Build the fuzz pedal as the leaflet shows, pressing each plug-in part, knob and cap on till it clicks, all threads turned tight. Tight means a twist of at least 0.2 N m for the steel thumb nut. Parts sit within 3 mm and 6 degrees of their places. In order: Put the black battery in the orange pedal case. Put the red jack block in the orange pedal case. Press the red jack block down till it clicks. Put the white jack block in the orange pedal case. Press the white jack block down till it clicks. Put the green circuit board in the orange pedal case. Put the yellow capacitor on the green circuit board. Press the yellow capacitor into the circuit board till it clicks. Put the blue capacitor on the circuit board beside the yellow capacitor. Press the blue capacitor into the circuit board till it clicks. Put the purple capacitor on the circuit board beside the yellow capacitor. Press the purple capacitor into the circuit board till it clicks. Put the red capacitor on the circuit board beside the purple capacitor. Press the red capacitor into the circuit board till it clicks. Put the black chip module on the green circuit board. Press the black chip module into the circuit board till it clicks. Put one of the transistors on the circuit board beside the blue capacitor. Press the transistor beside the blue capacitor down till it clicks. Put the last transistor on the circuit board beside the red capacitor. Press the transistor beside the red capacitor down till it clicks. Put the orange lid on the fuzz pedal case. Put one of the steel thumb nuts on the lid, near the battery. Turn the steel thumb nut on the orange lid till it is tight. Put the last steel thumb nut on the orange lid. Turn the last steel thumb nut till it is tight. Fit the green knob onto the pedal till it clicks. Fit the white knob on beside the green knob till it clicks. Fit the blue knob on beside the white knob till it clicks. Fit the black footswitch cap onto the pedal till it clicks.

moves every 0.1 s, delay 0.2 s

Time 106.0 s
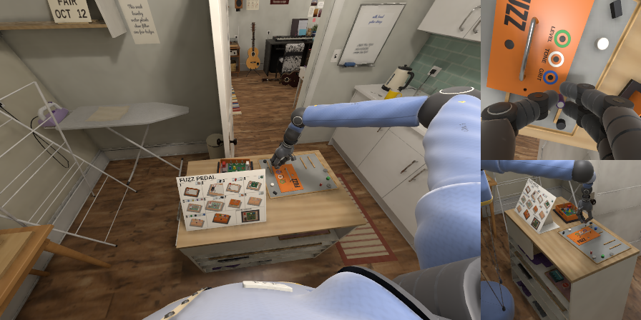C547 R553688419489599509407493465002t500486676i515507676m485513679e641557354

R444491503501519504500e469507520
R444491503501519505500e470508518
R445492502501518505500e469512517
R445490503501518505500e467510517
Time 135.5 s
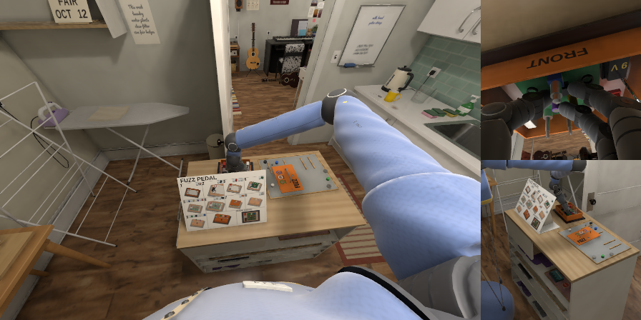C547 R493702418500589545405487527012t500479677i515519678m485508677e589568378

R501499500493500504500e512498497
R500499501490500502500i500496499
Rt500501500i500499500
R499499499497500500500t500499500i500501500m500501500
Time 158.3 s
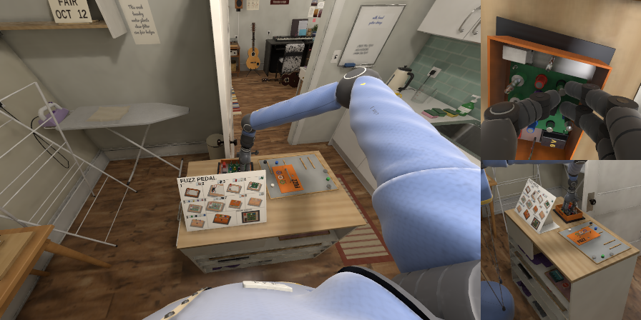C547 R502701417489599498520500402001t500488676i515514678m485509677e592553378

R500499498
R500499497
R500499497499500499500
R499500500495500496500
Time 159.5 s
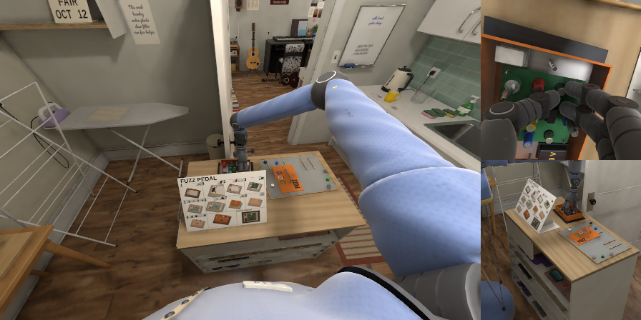C547 R502703417503598482519482403003t500487677i515515678m485510677e574555381

R499498499i500501500m500503500
Rt500498500m500503500
Rm500503501
hold
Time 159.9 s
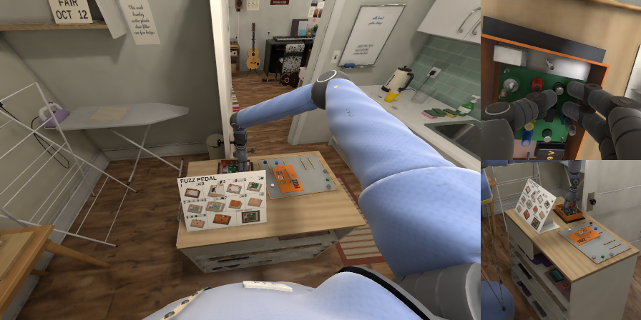C547 R502703417503598482519482403010t500483677i515517678m485513677e574555381

hold
R502485500501502500500
R505474501503506500500
R510478504508515499500
R514491504511522499500m500501500e530499495
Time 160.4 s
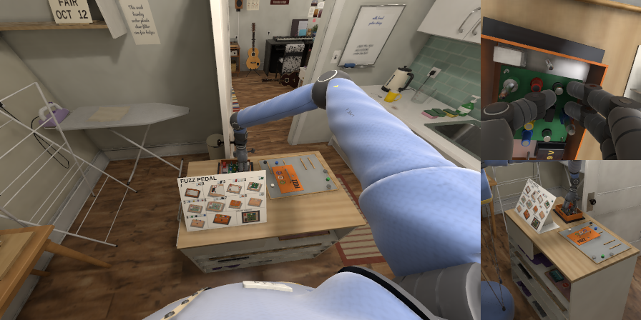C547 R503699417503599484517483403012t500482677i515517678m485516678e578551380

R513502504510521500500e525506496
R509509503507515501500e518512496
R504509502504508501500e508510499
R500506499
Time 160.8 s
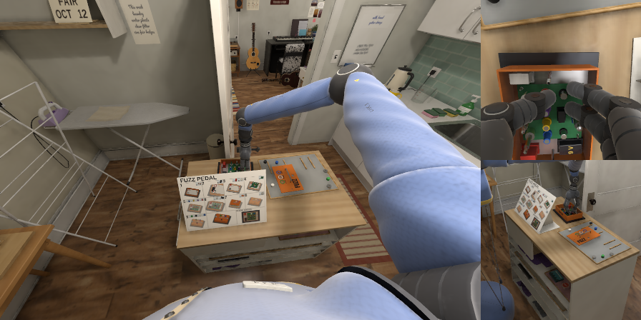C547 R508696420501600497489497401013t500482677i515517678m485517678e589551379

R498501499501500500500
R499501498
R499502498
R500503498
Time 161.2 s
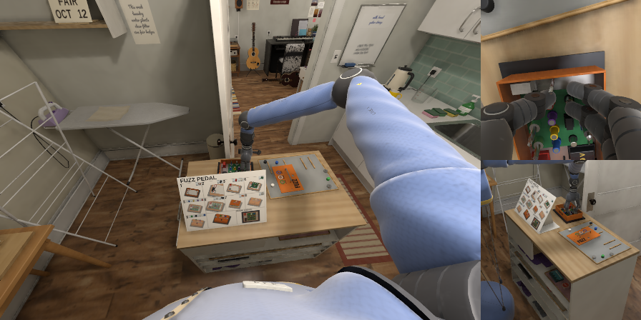C547 R508699420500600499485499401013t500482677i515517678m485517678e590552378

R500506497
R500509496
R501508497
R501507499m500504503
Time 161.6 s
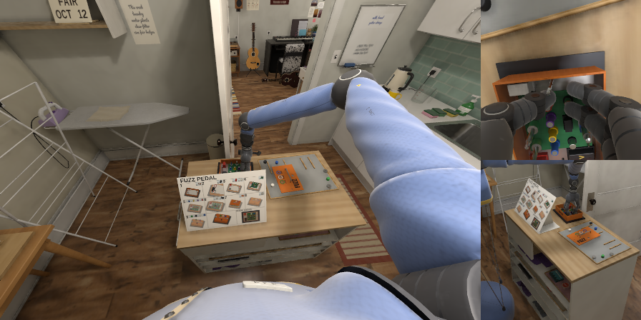C547 R508700420499600499485499401011t500482677i515517678m485514676e590554379

Rm500506504
Rm500507505
R500503500m500508506
R499488501m500508506
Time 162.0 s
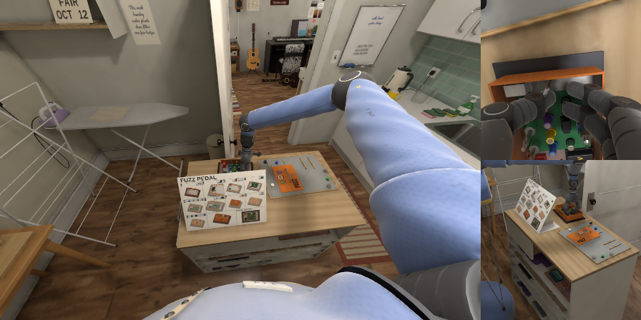C546 R508701420499600499485499401011t500482677i515517678m485513675e590554379

R493473502500503499500m500508506
R475467501501511499500m500502501
R458472499501519499500m500497498
R452488498500522499500m500496497
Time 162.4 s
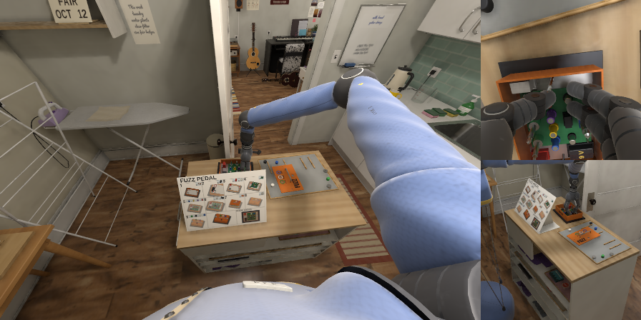C547 R506693421499600499481499402015t500482677i515517678m485521681e589550378

R457504499500520499500e461515507
R474517499500512499500e471517504
R490521500501504500500e485517502
R500518499
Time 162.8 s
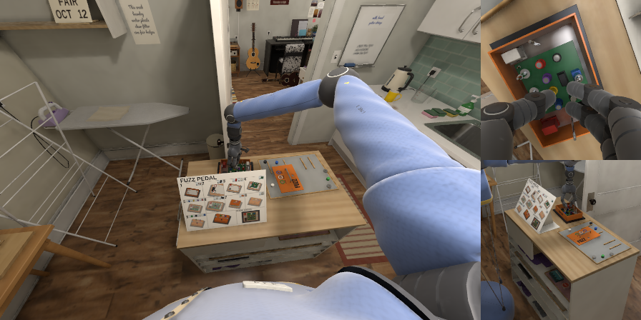C547 R488691421500600499453500412013t500482677i515517678m485517678e575554381

R501510499
R500507500
R499509499
R498509499
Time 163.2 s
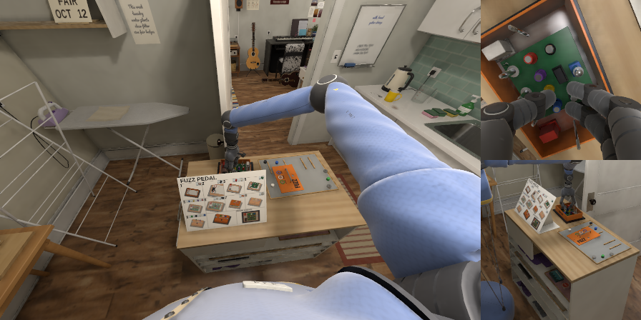C547 R487698421500600500452500412012t500482676i515517678m485517678e574558381

Rt500497502
R498508498
Rt500496503
R498508497t500495503
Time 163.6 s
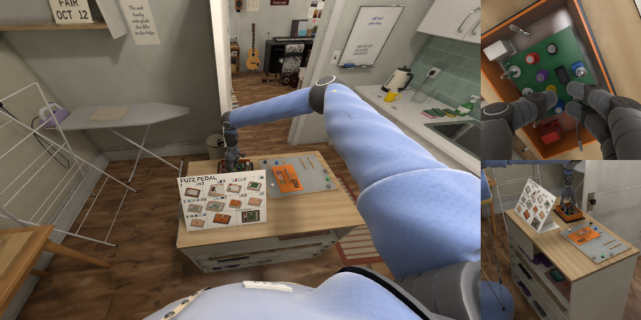C546 R487698422501600501451502413010t500484675i515517678m485517678e573559382

R499509497
R501510497t500494504
Rt500493504
hold
Rt500491505
hold
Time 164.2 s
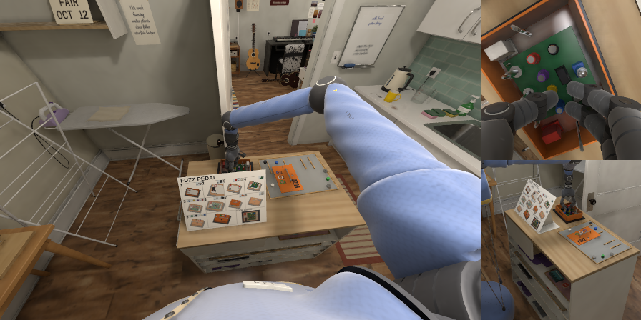C546 R488698423501600502452502413010t500485675i515517678m485517678e574559382

R500508496t500490505
R498495496
R498479496t500486504i500503500m500503500
R504466497499496501500t500490501i500505500m500504500
R513462495499490500500t500500498m500504500e516472499
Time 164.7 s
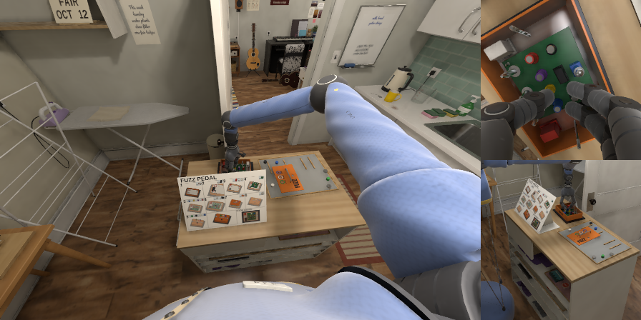C547 R488695421501600501452501412020t500475680i515517678m485518678e575556381

R527476494499481500500t500505497e521477496
R535492494500473500500e528483495
R541503495500470500500
R540504495500470500500
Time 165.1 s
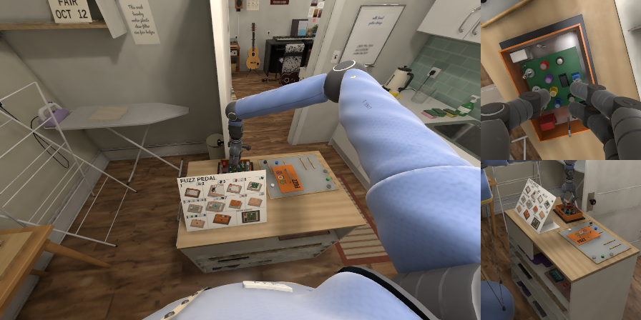C547 R498686419500600501477501403023t500476677i515522678m485521678e586547380

R541505494500470499500
R541503494501470499500
R541503494501470500500
R541503493501470500500e536502487
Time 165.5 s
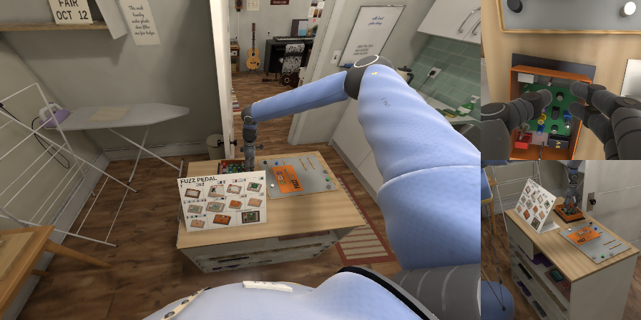C547 R516689418500600502522502403023t500476677i515522678m485521678e599542376

R542503494501470499500e534505487
R542504493500470499500e534507486
R541502495500470499500e539518483
R541505493501470499500e540520481
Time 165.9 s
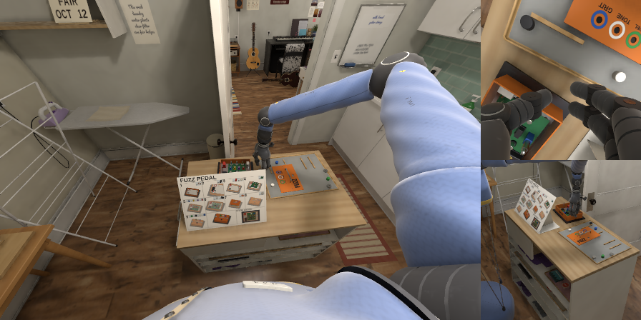C547 R534689416499600503563503422023t500477677i515522678m485521678e614541370

R541504494501470499500e534510482
R540503494501470499500e535510480
R541503494501469499500e534508479
R542504494501469498500
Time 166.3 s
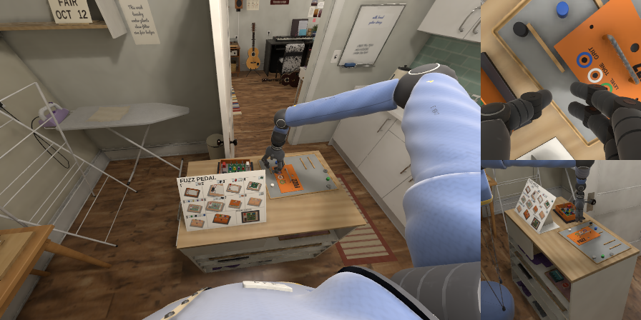C547 R552692414499600503591503458023t500477677i515522678m485521678e631547361

R541503494501470498500e531511478
R538502495501472499500e529512478
R532503495500477499500
R522501496501483499500
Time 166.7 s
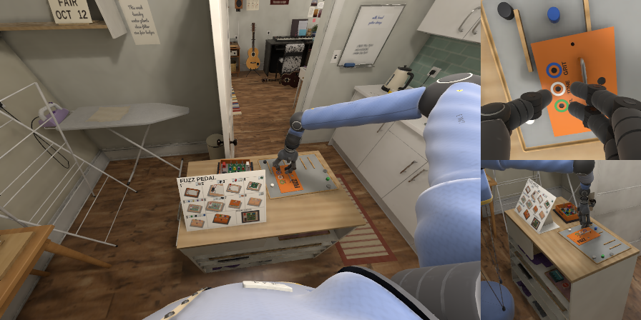C547 R568693412499600504600501497023t500477677i515522678m485521678e641548354

R511500498501491499500
hold
hold
R499498499500500500500
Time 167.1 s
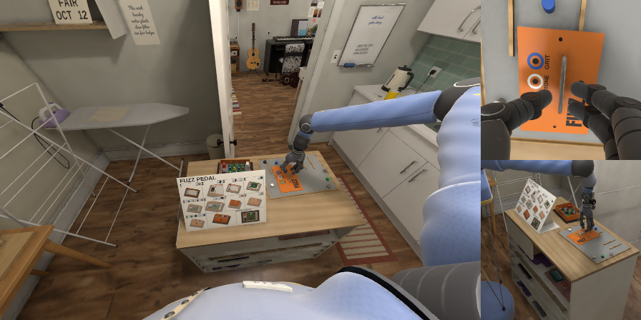C547 R577695412499600505598500518023t500477677i515522678m485521678e648548349

hold
R500500498
R499509499
R499518500500501500500
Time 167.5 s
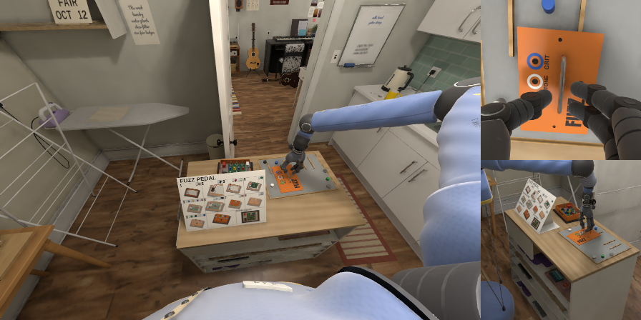C547 R577695411499600505598500518023t500477677i515522678m485521678e648548349

R499520500
R500517500500501499500e499525500
R500508499
hold
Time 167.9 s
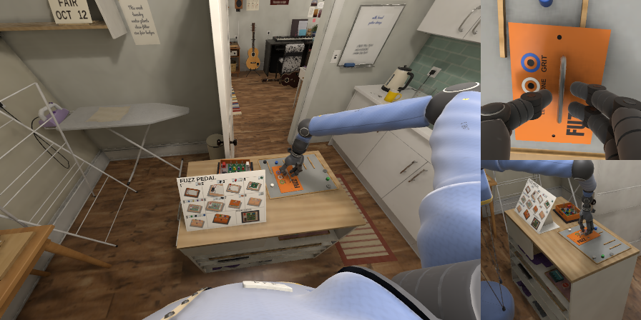C547 R577703412499600504599500517023t500477677i515522678m485521678e647555350

R499498499
Rt500505500i500495500m500495500
Rt500506500i500494500
Rt500506500i500494500m500494500
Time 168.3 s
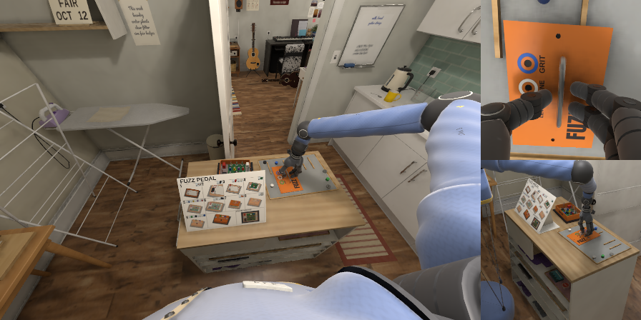C547 R577705412499600504599500517021t500478677i515521678m485521678e647557350

Rt500506500i500494500m500494500
Rt500506500i500494500m500494500
Rt500506500i500494500m500494500
Rt500501500i500494500m500494500
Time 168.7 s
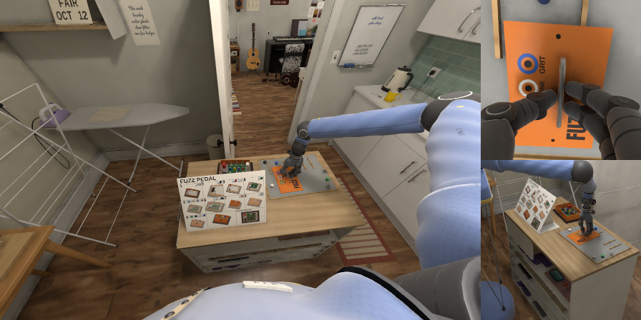C547 R577705412499600504599500517007t500484677i515515679m485514678e647557350

Rt500505498i500496498m500497498
Rt500511495i500492496m500492496
Rt500518491i500488494m500488494
Rt500519491i500487494m500487494
Ri500486494m500486494
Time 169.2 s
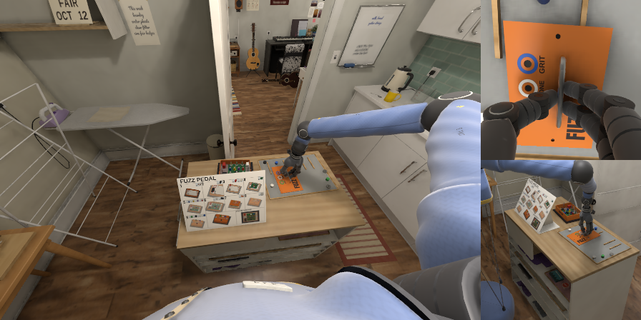C547 R577705412499600504599500517002t500486677i515511678m485511678e647557350

hold
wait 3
R499496499
hold
hold
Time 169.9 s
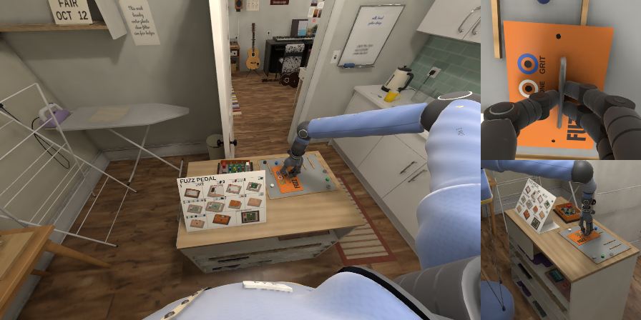C547 R577705412500600504599500517001t500487676i515511678m485511678e647557350

hold
R498480499
R495464499500502500500
R487460499501510501500
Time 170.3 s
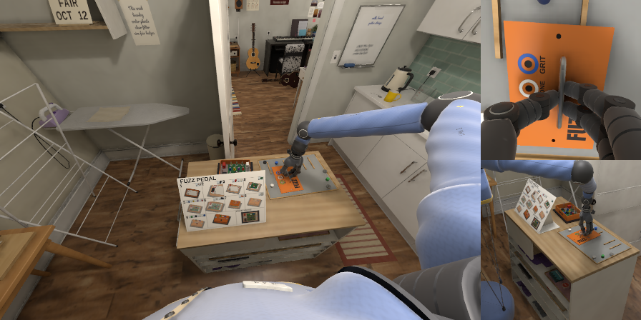C547 R577702412500600504599500517001t500487676i515511678m485511678e647556349

R479469499501520502500
R471478500500527502500
R467485501500531502500e484501514
R466488501501532502500
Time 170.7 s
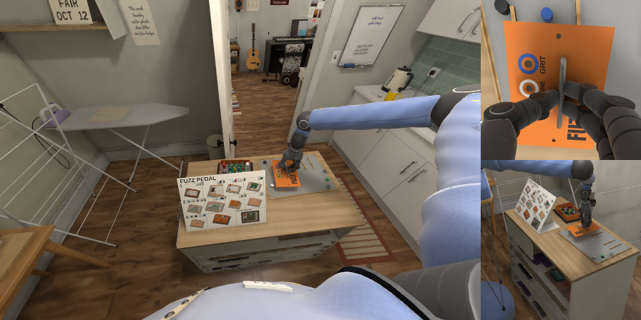C547 R569689412499600506600502491001t500487676i515511678m485511678e647552350

R466488500501532502500
R466488498501532503500
R465490497501532503500
R463491496501532503500
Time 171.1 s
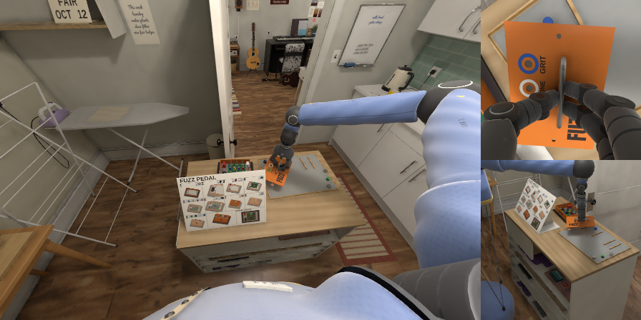C547 R555684412499600508584505445001t500487676i515511678m485511678e641553355

R460492494500532503500e476506516
R455494492500532503500
R453496490501532502500
R452498488501532502500
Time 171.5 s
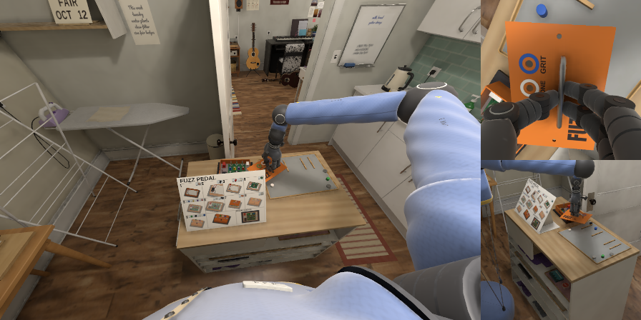C547 R537682410499600509548508413001t500487676i515511678m485511678e630556361

R452499486501530503500
R451499485501522502500e464509517
R450500483501514501500e458499519
R448500484e452490520
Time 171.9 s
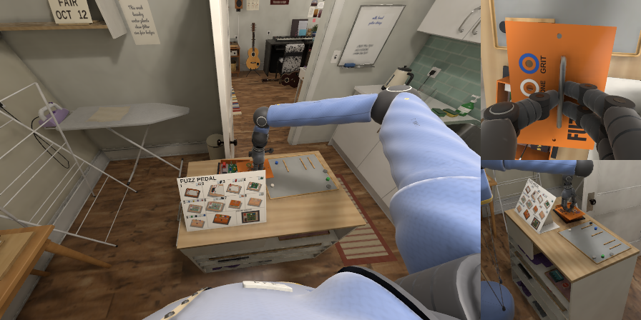C547 R520683405500599510510510401001t500487676i515511678m485511678e620560367

R449501484e455495517
R458500486e466503511
R469500488e476505507
R484498493
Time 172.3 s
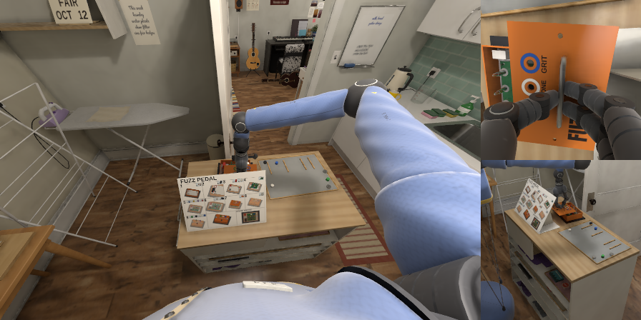C547 R497685398500599511502511401001t500487676i515511678m485511678e597560376

R495498497
hold
hold
hold
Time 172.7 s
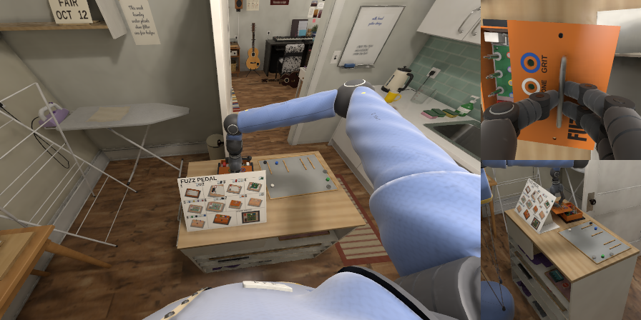C547 R493685397500599511502511401001t500488676i515511678m485511678e593560377

R499498499500501500500
R499498506
R499499518500500501500
R500500528500499502500
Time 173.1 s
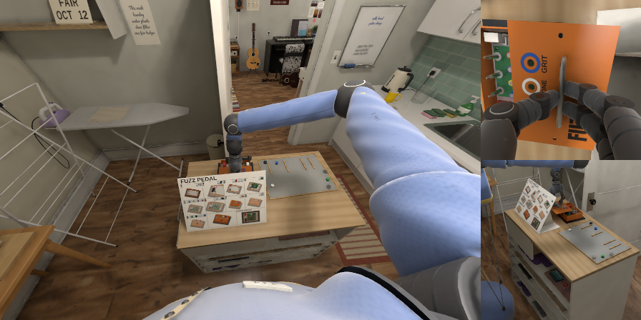C547 R493685398500599511502511401001t500488676i515511678m485511678e593560377

R501500533500500502500
R500500535500500502500
R499500534501500502500e496502501
R499501526501500502500e496502501
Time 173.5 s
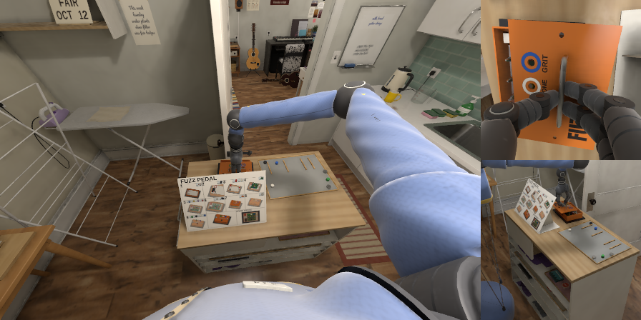C547 R493686412497599510502510400001t500488676i515511678m485511678e593561377

R499502515e499503500
R499502507
hold
R499498499
